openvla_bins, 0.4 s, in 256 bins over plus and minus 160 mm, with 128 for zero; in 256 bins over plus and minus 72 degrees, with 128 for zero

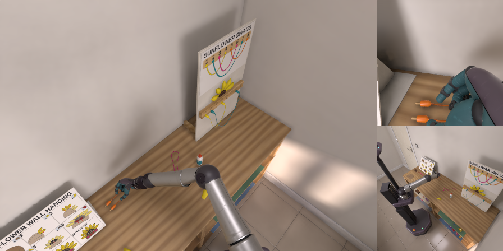R -374 377 1207, -48 82 30, -69 -57 45, 16, tips 15 25 124, 16 69 125, 6 43 74, -10 40 66, -21 39 60. Base. Camera 2096, -1 -62 -79

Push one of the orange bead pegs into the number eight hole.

112 161 155 128 124 121 44 128 128 128 128 128 128 128 128 128 128 128 128 128 128 128 128 128 128
